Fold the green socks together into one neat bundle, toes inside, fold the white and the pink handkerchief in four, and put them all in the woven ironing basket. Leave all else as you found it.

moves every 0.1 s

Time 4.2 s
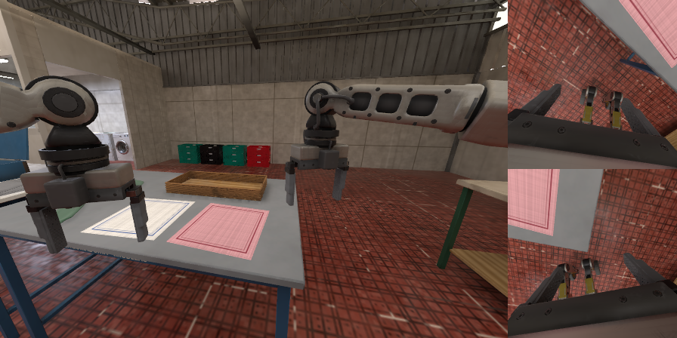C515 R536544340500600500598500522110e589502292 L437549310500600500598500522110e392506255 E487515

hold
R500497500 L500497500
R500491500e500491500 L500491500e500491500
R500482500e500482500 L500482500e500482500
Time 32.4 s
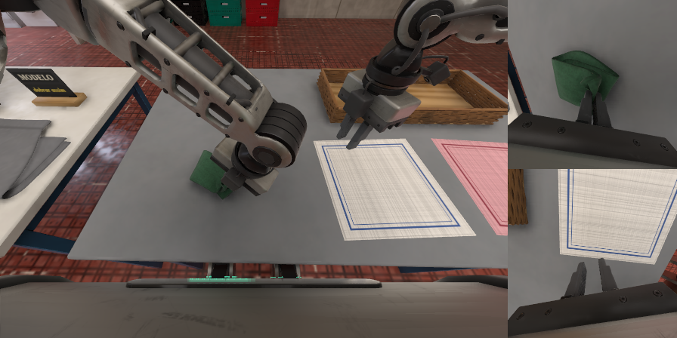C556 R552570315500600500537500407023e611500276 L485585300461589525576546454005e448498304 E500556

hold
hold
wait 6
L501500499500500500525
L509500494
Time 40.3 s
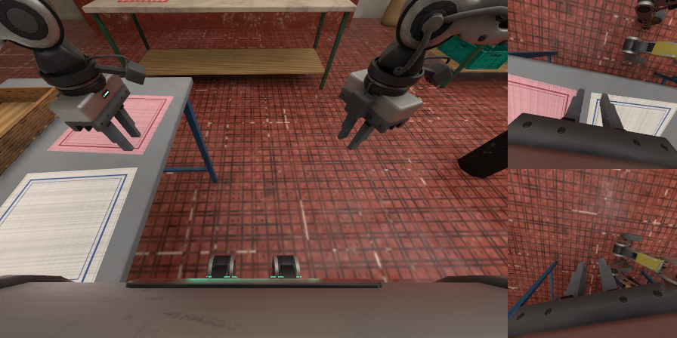C556 R553570315500600500537500407023e610500275 L433570315500600500498500400030e378514261 E500556

B547497446
B538498457
B527499470
R499500500 L499499498 B514500484
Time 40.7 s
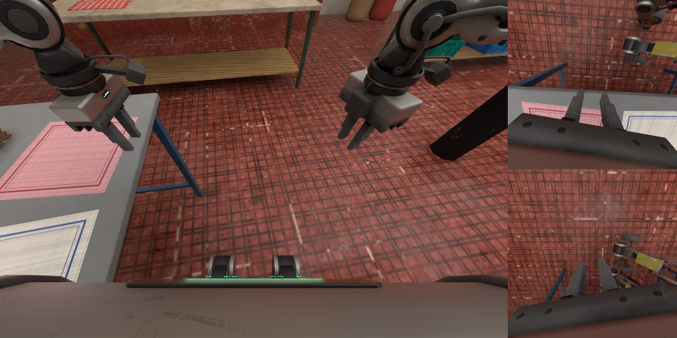C556 R553570315500600500537500407023e611500275 L432570315499600500498500400030e378514266 E500556

R498500500 L498499498 B506500499
B511500514
B524501527
B538501540
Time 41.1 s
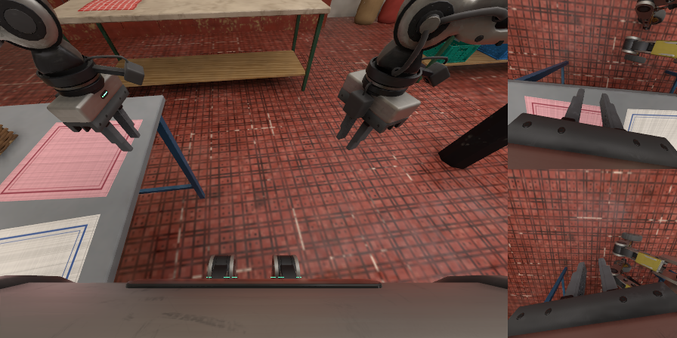C556 R552570315500600500537500407023e612500273 L432570315499600500498500400030e379514267 E500556

L499501501 B549502551
R499500501 B557503559
L499501500 B562504563
B563504565
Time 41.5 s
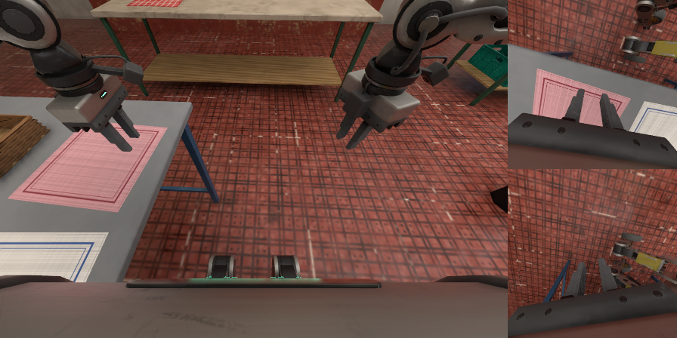C556 R552570315500600500537500407023e612500270 L432570315500600500498500400030e379514266 E500556

B560503563
B555503559
B548502551
B538502540
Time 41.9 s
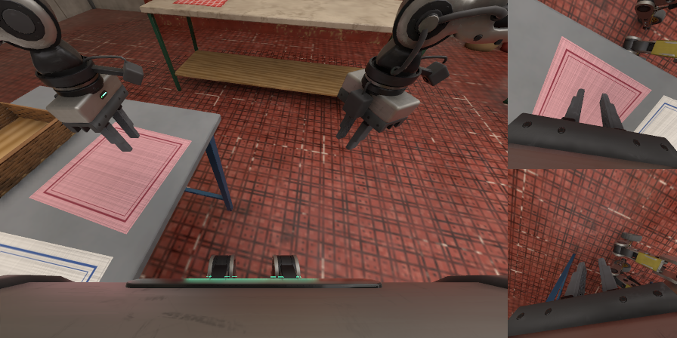C556 R552570315500600500537500407023e612500272 L432570315500600500498500400030e379514266 E500556

B526501528
L501499499 B513500515
R501499498 B503500506
L501499500 B500500507
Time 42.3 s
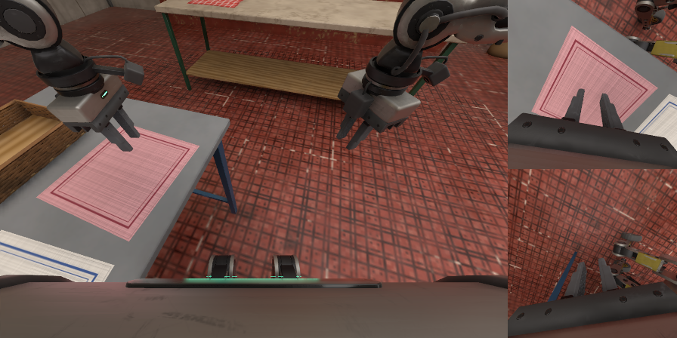C556 R552570315500600500537500407023e611500276 L432570315500600500498500400030e378514267 E500556

L500500500 B502500515
B505500524
B506500532
B507500539
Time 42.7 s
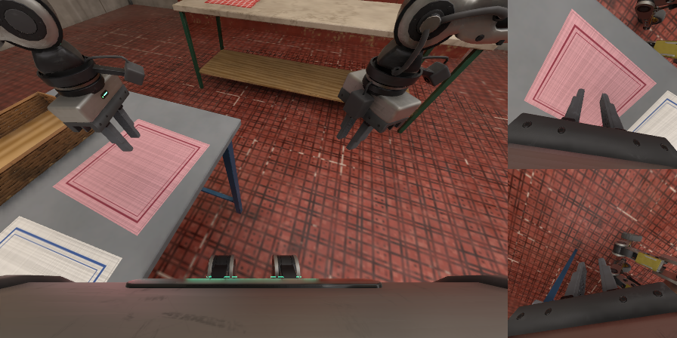C556 R552570315500600500537500407023e612500274 L432570315500600500498500400030e379514269 E500556

R499500500 L499500499 B508500546
R499500501 B510501553
B511501559
B511501564
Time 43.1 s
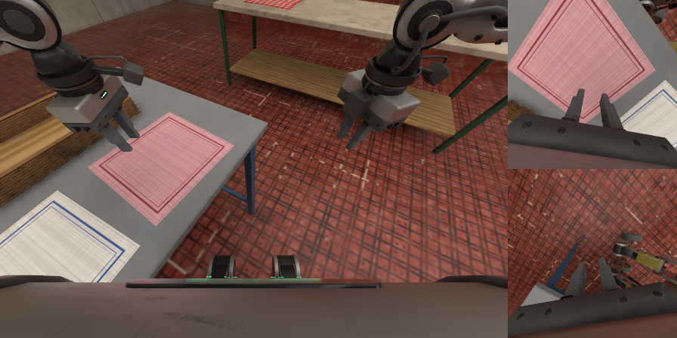C556 R552570315500600500537500407023e612500273 L432570315500600500498500400030e379514269 E500556

B512500569
B513500573
B513501576
B513502578
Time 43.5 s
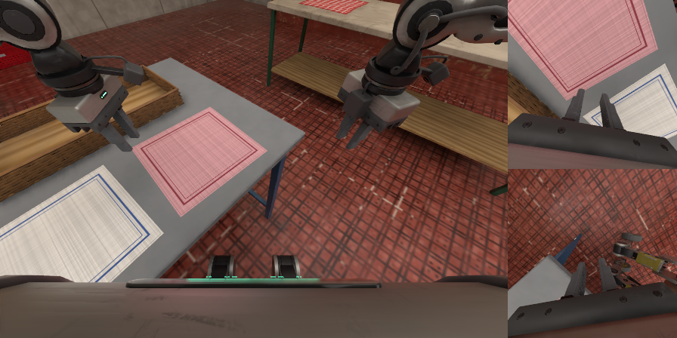C556 R552570315500600500537500407023e612500272 L432570315500600500498500400030e380514270 E500556

R499500500 B514501580
B514501582
L500500500 B514501582
B514501581
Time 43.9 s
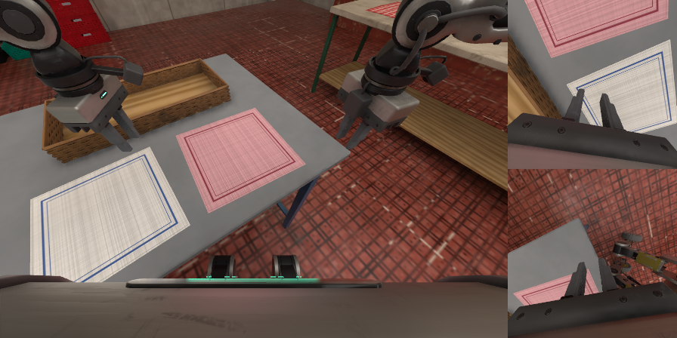C556 R552570315500600500537500407023e612500272 L432570315500600500498500400030e380514270 E500556

B514501580
B514501578
B513501574
B512501570
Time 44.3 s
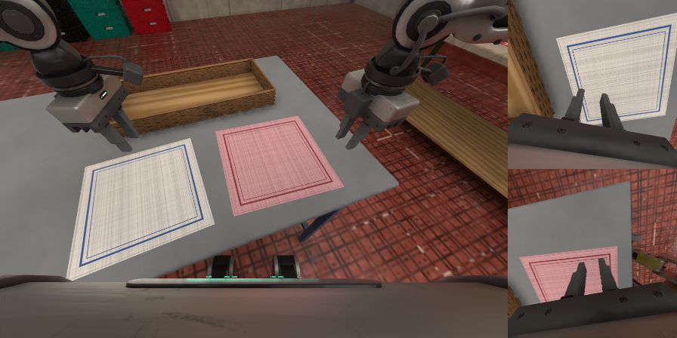C556 R552570315500600500537500407023e612500273 L432570315500600500498500400030e380514269 E500556

B511501567
B511500562
B510500556
R501500500 B509500549
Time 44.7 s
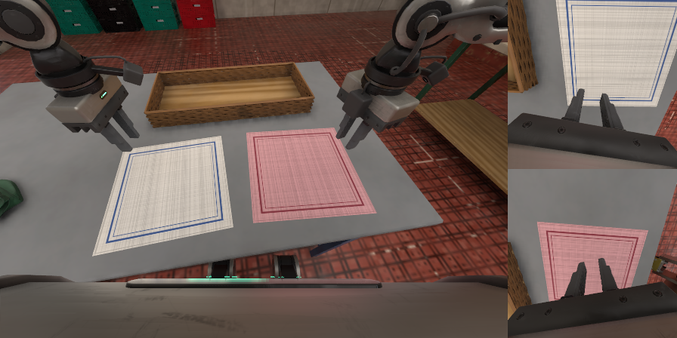C556 R552570315500600500537500407023e611500274 L432570315500600500498500400030e379514268 E500556

B507501543
B506501536
R500500499 L501500500 B505500529
R501500499 B504500521
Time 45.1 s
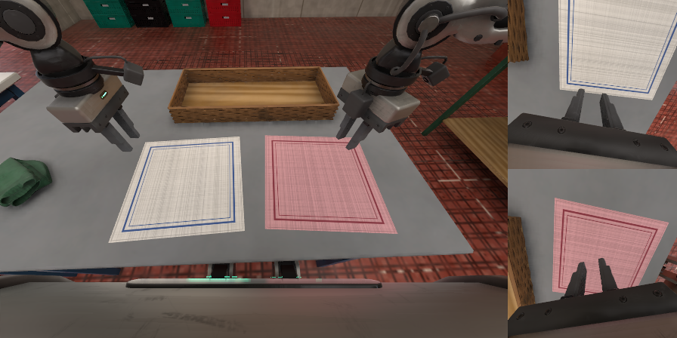C556 R552570315500600500537500407023e611500275 L432570315500600500498500400030e379514268 E500556

B502500513
L500500501
hold
hold
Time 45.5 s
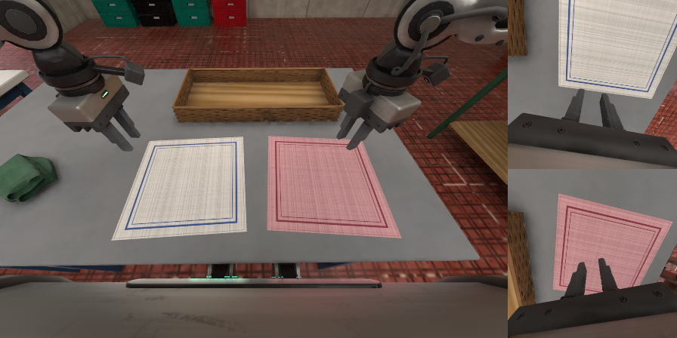C556 R552570315500600500537500407023e611500276 L432570315500600500498500400030e378514267 E500556

hold
hold
R484503498500502500506 L499505497
R467507495500505500500 L498510493500499500500
R454510493500507500500 L497513491500498500500
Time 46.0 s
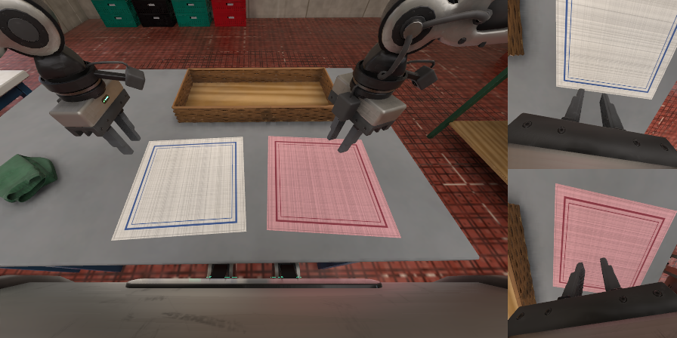C556 R545572314500600500533500406029e606499281 L432572314500600500499500400030e378515266 E500556

R448511492500507500500e459490531 L497514490500498500500
R445512492500508500500e452491531 L496516488500498500500
R443512492500508500500e449495529 L496517487500498500500
R443513491500509501500e447499525 L497516487500497499500
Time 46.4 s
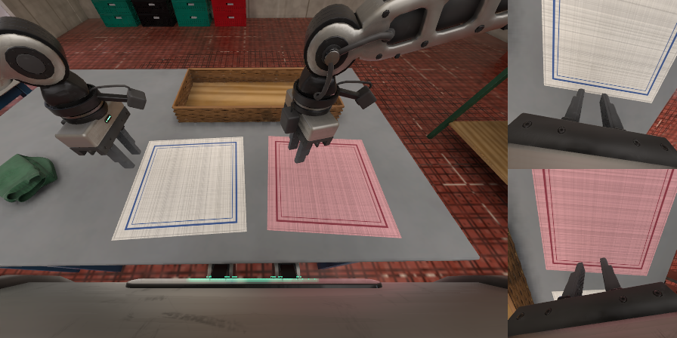C556 R521577311501600500522500402029e586495294 L430579309499600500502500400030e376518262 E500556

R444514491500509501500 L497515489
R448516492500508500500 L497514490500498500500
R452517493500507501500 L497512491
R461516495500505501500 L498510493500499500500
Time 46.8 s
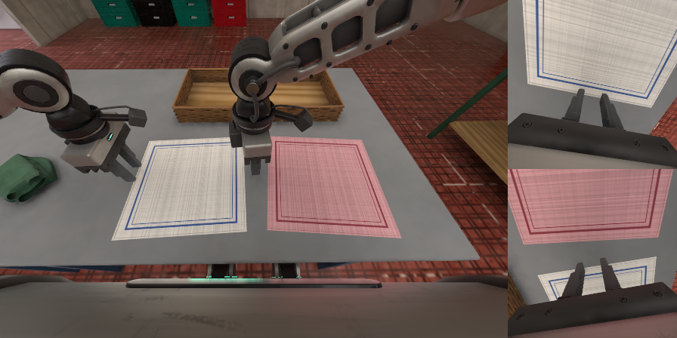C556 R498584307501600500510500400029e563498302 L429585304500600500505500400030e374521258 E500556

R471513496500504501500 L499508494500499500500
R484508498 L499504496500499500500
hold
hold
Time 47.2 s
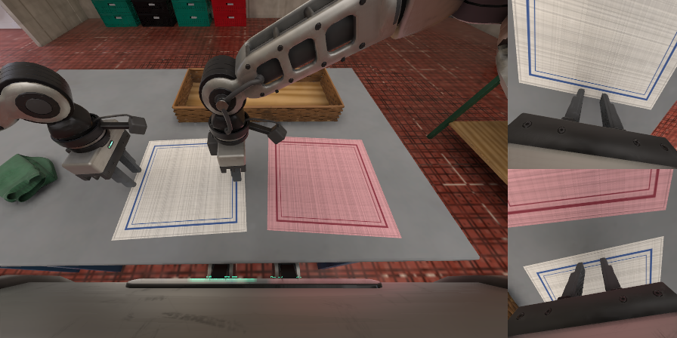C556 R490588306500600500506500400029e555501304 L428587303500600500506500400030e373522257 E500556

hold
hold
hold
R500506501501500499500 L500506501
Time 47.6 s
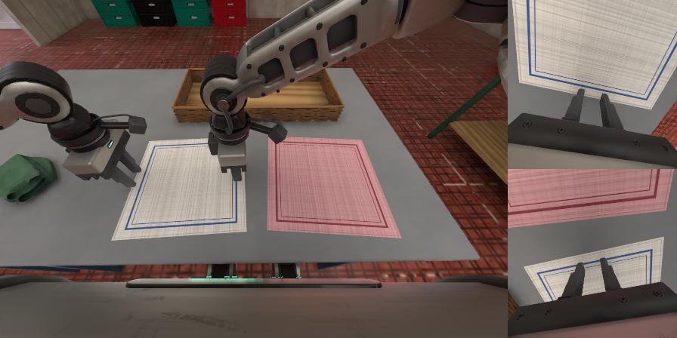C556 R490588306500600500506500400029e555501304 L428588303500600500506500400030e373522257 E500556

R500512502 L500512502
R500513502 L499514501
R500511501 L500511500
L500506500
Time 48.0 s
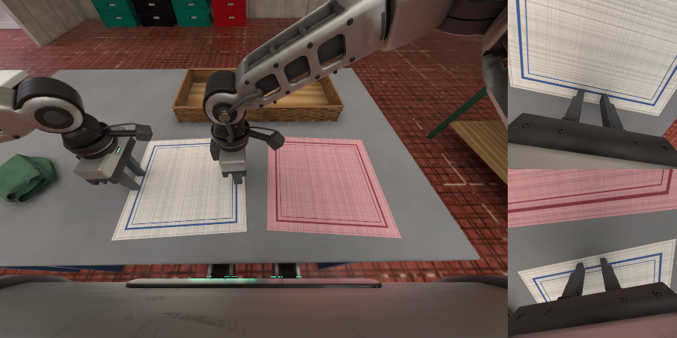C556 R490592307501600500506500400029e553503305 L428593303500600500506500400030e374523258 E500556

R500502500
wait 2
R500503500500500500492 L500503500500500500492
R499503500 L501503501
R499503500500500500492 L501503501500500500492
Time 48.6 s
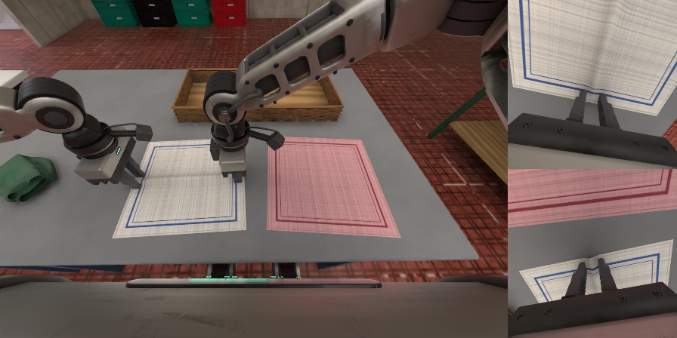C556 R490592307500600500506500400022e553504305 L428593303500600500506500400022e374523258 E500556

hold
R500503501500500500493 L500502500500500500493
hold
R500503501500500500496 L500503500500500500497
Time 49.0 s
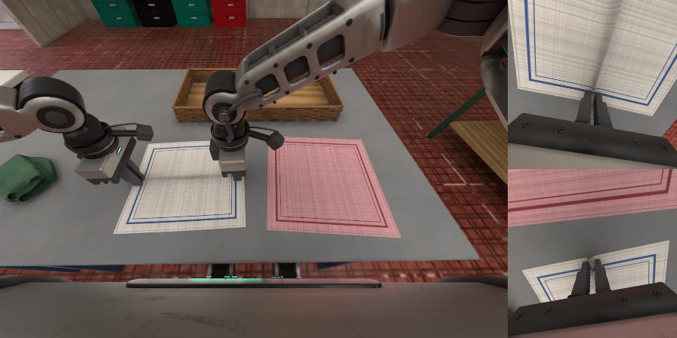C556 R490592307500600500506500400010e553504305 L428592303500600500506500400007e374523259 E500556

hold
R501503500500500499497 L500503500499500500497
hold
R500503500500500500500
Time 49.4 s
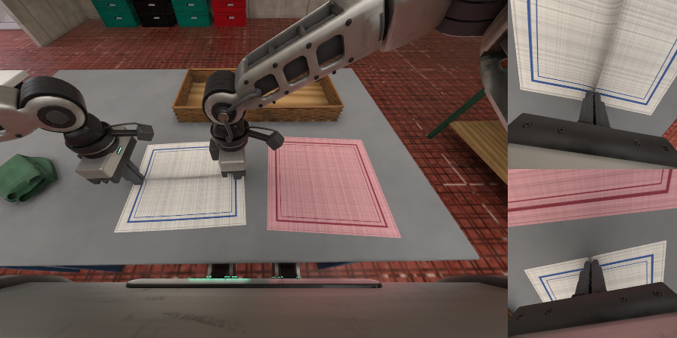C556 R490592307500600500506500400001e553504305 L428592303500600500506500400001e374523259 E500556

Re498497499
hold
hold
hold
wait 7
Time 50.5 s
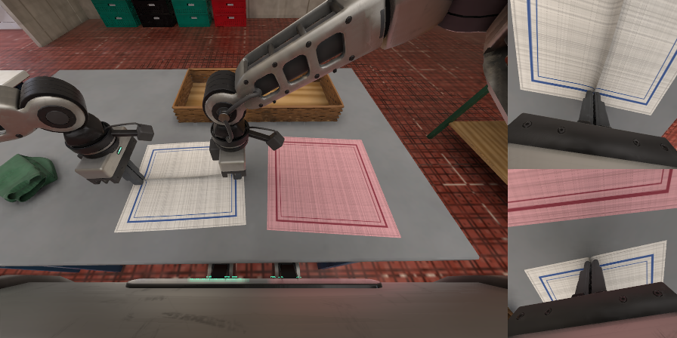C556 R490592307500600500506500400001e553503305 L428592303499600500506500400001e374523259 E500556

R500492498 L500492498
R500480495 L500480495500499499500
R501468493499500500500 L501468493500499499500
R501462490 L501462490
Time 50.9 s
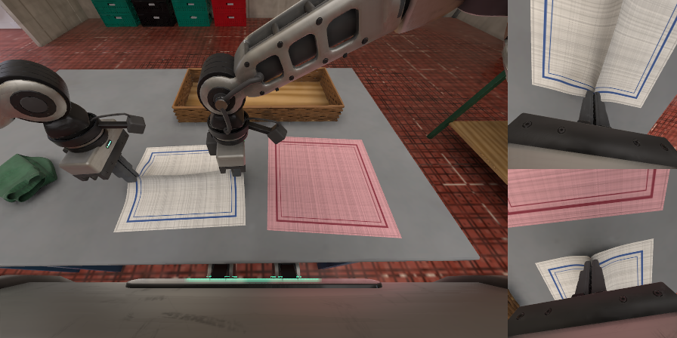C556 R490584305500600500506500400001e555498303 L429584301501600500507500400001e373522256 E500556

R501460488498500499500 L501460488499500500500
R501460485 L501460486498500500500
R501462483 L501462483
R501464482499500500500 L501465482499500500500
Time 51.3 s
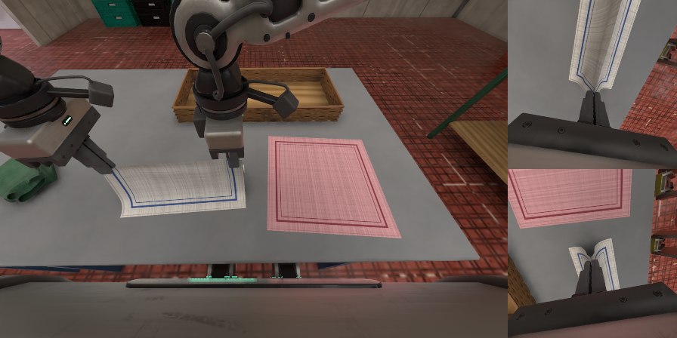C556 R490567299501600498506498400001e559490299 L429567295501600498507498400001e372520252 E500556

R501470483498500500500 L501471483499500500500
R501478487 L501478486
R501488493 L500488492499500500500
R500496497 Le501496499
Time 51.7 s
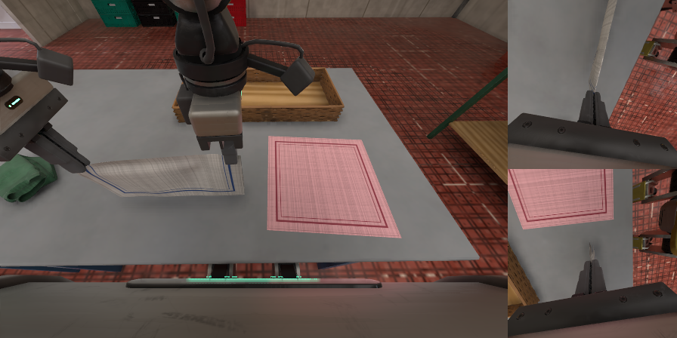C556 R491557293501600497506497400001e561485296 L429557289500600497507497400001e372519250 E500556

L500500501
hold
hold
hold
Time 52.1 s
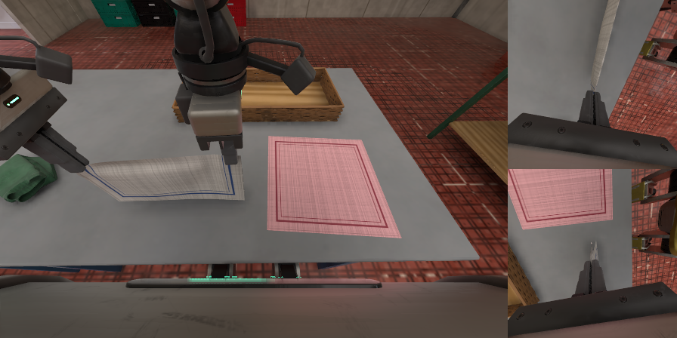C556 R491557293501600497506496400001e561485296 L429557289501600497507497400001e372518250 E500556

hold
hold
hold
hold
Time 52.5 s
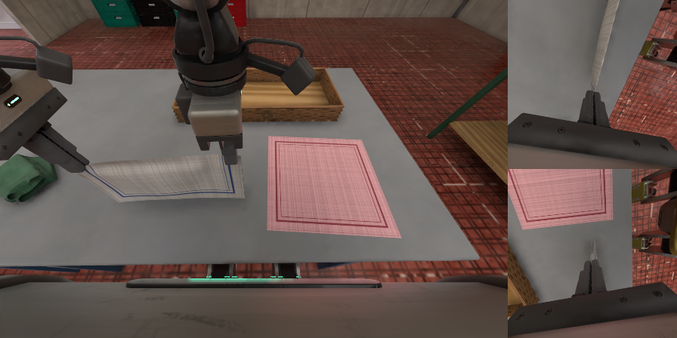C556 R491557293501600497506497400001e561485296 L429557289501600497507497400001e372518250 E500556

hold
hold
hold
hold
R500501502 L500501502
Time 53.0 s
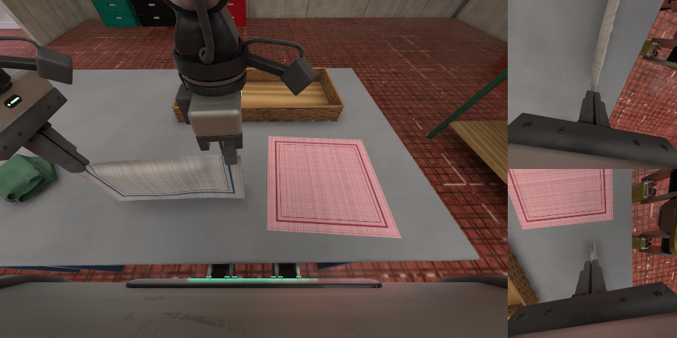C556 R491557293501600497506496400001e561485296 L429557289501600497507497400001e372518250 E500556

R499507512498500500500e499505503 L499507511498500500500
R499514523496500500500 L499514522496500500500
R498520531496500500500 L498520531495500500500
R498524534496500500500 L498524535495500500500
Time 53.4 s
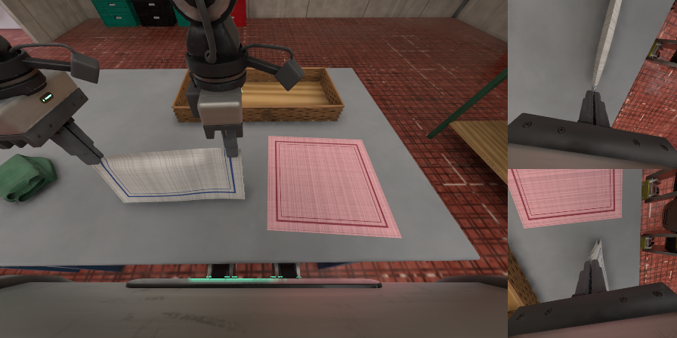C556 R490562302501600492506492401001e560490299 L429562298501600491507491401001e374516256 E500556

R497528534494500500500 L498528534494500499500
R497530533492500500500 L498530533493500499500e513497530
R498531531492500499500 L497531532493500500500
R498531530493500499500 L497531530493500500500
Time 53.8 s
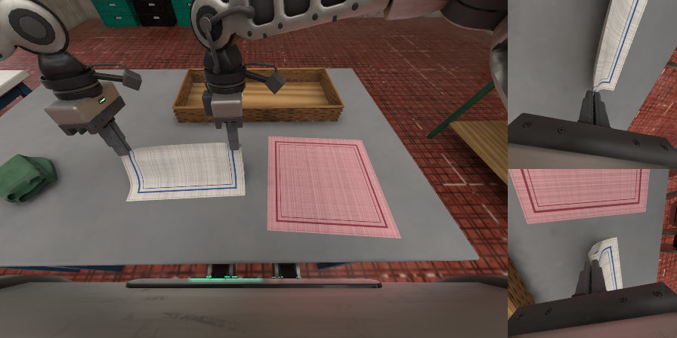C556 R489575316501598481506481402001e555504305 L428575313501598481507481402001e379516269 E500556

R498531529493499500500 L498531529493500499500
R498530528493500500500 L499530528493500499500
R499525523495500500500 L499525523495500500500
R499518517496500500500 L499518517497500500500
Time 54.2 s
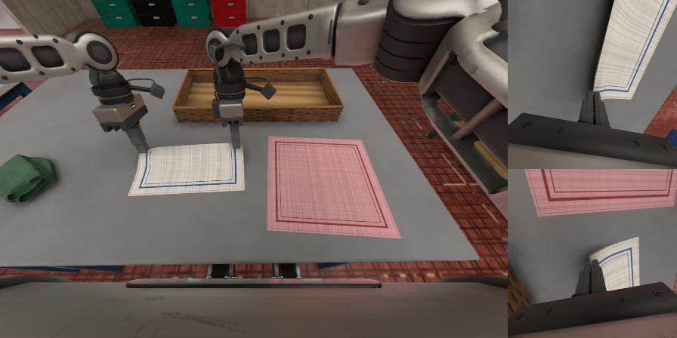C556 R489588328502596471507471405001e547518307 L427588324502595470507470405001e387520282 E500556

R499509510 L499509509498500500500
hold
hold
hold
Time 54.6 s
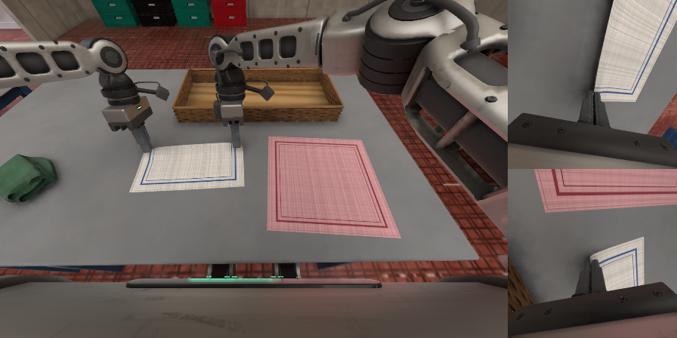C556 R488590331502595469506469405001e545521308 L427590327502595469506468405001e389521284 E500556

hold
R500490503500500500527 L500491504501498500528
R501479505 L500482506501494501500
R511474500502501500500 L500480504502484503500e498490496
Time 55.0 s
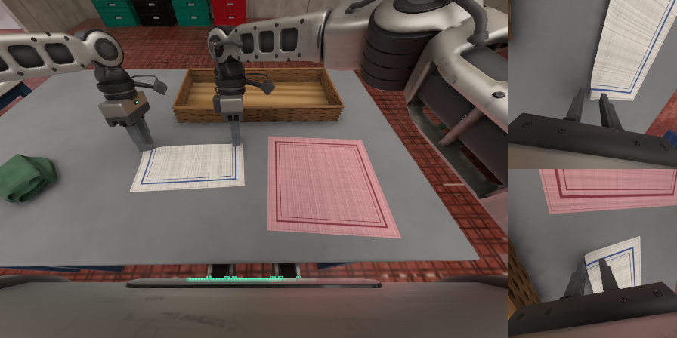C556 R489586332502595469506469405028e545519307 L427587328503595470511470405029e389520284 E500556

R525476494504502500500 L501483500503473504500e494489491
R541484488505502500500 L502487495505466505500e489492485
R551494485505502500500e557477492 L501493491505464506500e486496481
R556499484504502500500 L501501486505463506500e484499477
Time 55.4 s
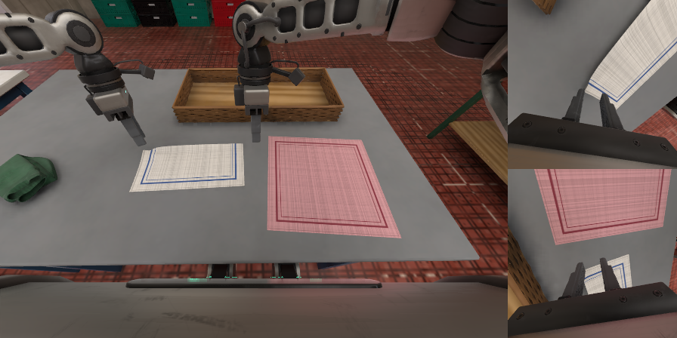C556 R505579327501597476504476403028e565508306 L427581326508597479555478419029e385516278 E500556

R556499483504502500500 L501506483505462506500
R556499483504502500500 L500509481505462506500
R557500483504502499500 L500510480505462506500
R556500484504502499500 L500509481505464506500
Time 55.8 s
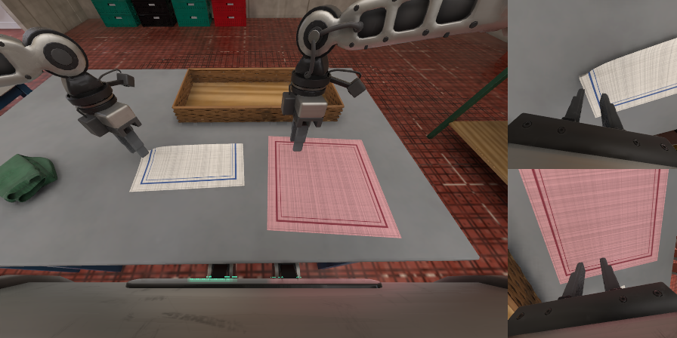C556 R530579320500599483500483401028e590504296 L427584318507599492592490461029e378518268 E500556

R556499484505502499500 L500508482505466505500
R557499484505501499500e548501459 L500507485504471504500
R557499484504501500500e545505455 L500506488503478503500e497500492
R556499484504502500500e542512451 L499503494501488502500
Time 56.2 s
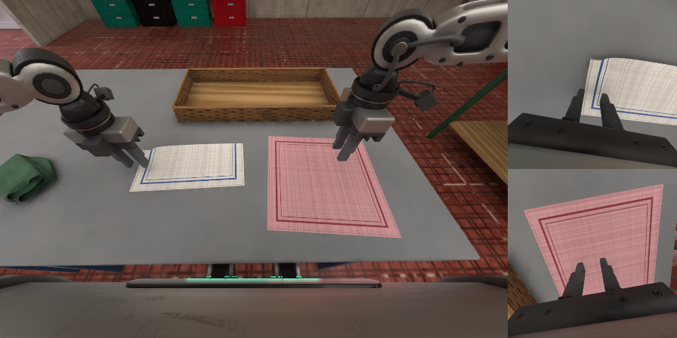C556 R554578313500600491498491400028e612505278 L428587311502600500600498503029e375519262 E500556

R556500484504502499500e539522448
R554500485504502499500e534530446 L500500500
R552499486504502499500 L500499500500500500500
R545499488503501499500 L500500500
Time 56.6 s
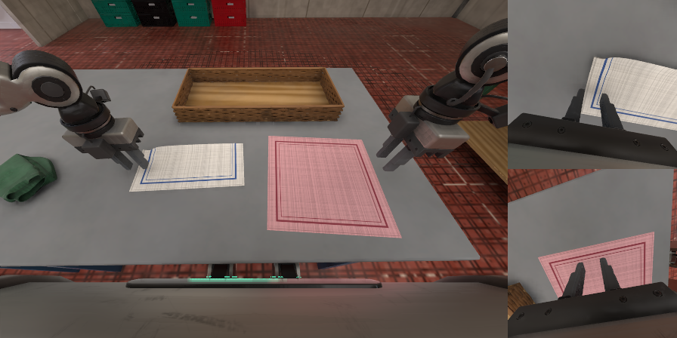C556 R577578306499600498495498400028e627516254 L427587311502600500600498506029e375519261 E500556

R535499490502501499500
R520499495
L500500500
R501500501500500499500
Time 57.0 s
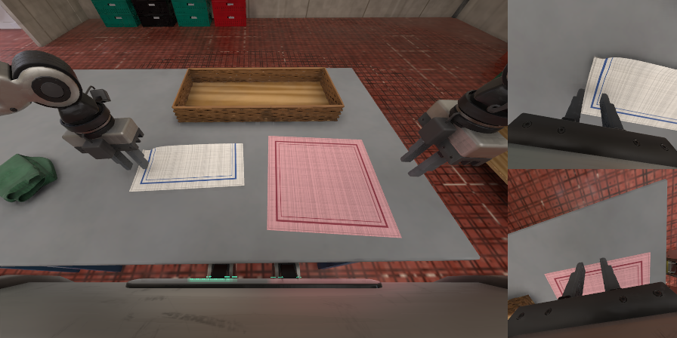C556 R587577303500600500494500400028e629522244 L427587311502600500600498506029e375519262 E500556

hold
L500501500500500500510
L499506500
L498511500500501500500
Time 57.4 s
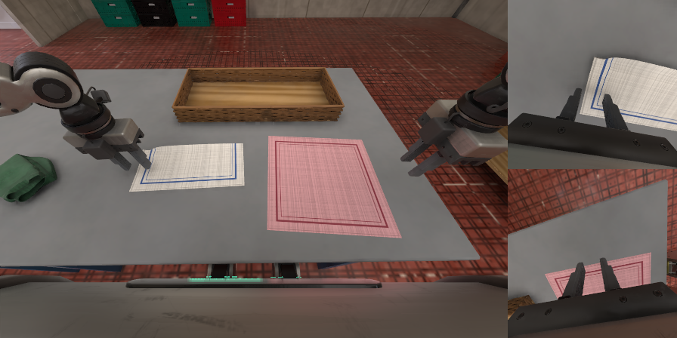C556 R587577303500600500494500400028e629522244 L427588311502600500600498506039e375519262 E500556

L498513500
L499512500
hold
L500503500
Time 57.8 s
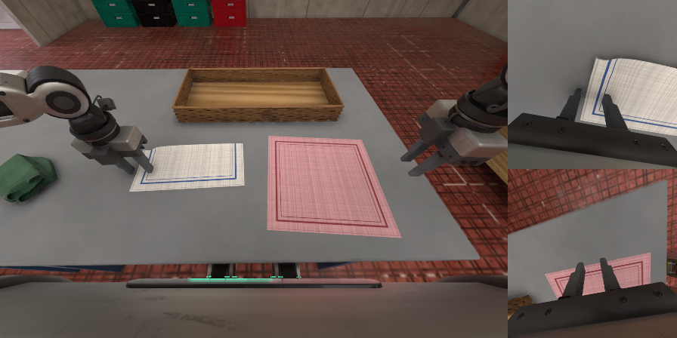C556 R587577303500600500494500400028e629522245 L427592311502600500600498505039e375521262 E500556

hold
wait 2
L502503500500500500492
L505502500
R500500500 L505502500499500500492
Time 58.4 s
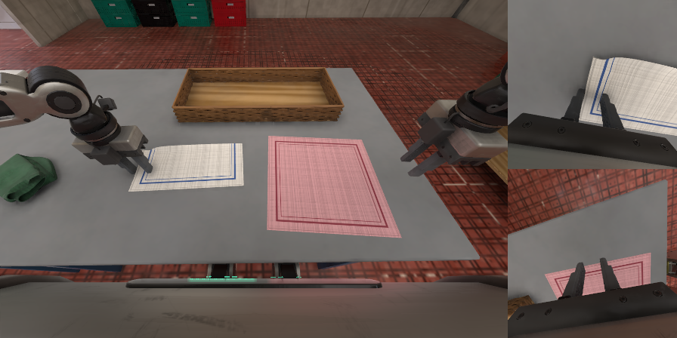C556 R587577303500600500494500400028e629522245 L427592311502600501600498505031e376520263 E500556

L505502500
L504502500500499499492
L504502500
L504502500500500499494
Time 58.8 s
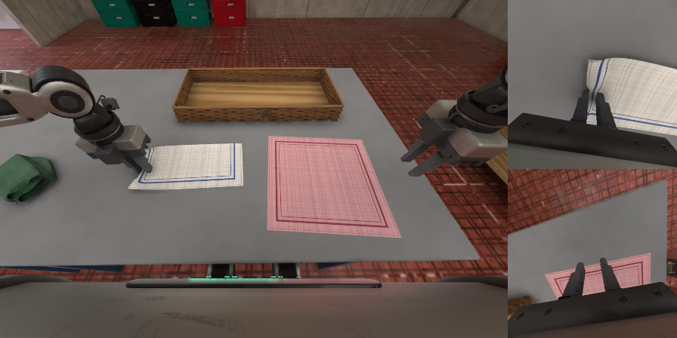C556 R587577303500600500494500400028e629522245 L429592311503600500600497506015e376520264 E500556

L505502500
L504502500500500498497
L504502500
L503502500500500499497
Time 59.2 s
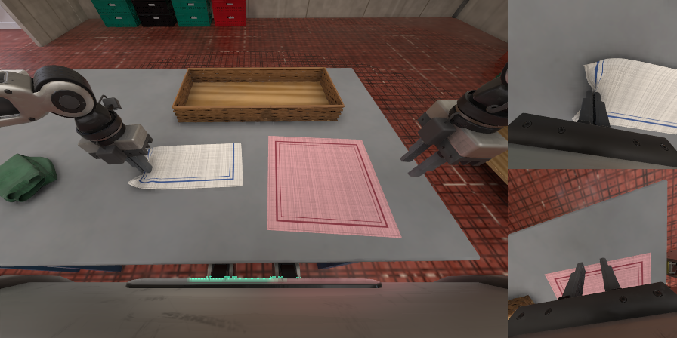C556 R587577303500600500494500400028e629522245 L431592312505600501600495506002e376520264 E500556

hold
hold
hold
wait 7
L504491500499500502500
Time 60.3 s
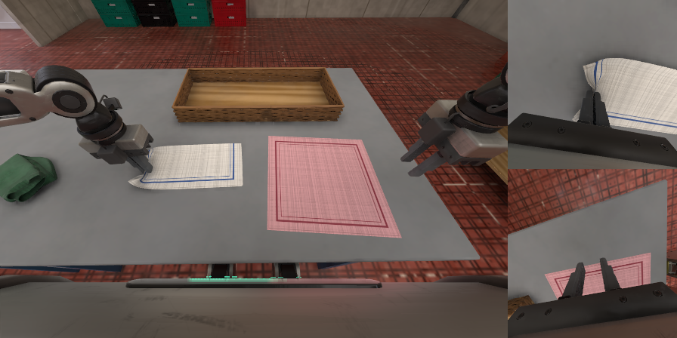C556 R587577303500600500494500400028e629522245 L431592311505600500600495506002e376520264 E500556

L508478500499500505500e507487512
L514469501499500509500e513479521
L519466501499500510500
L522470501499500510500
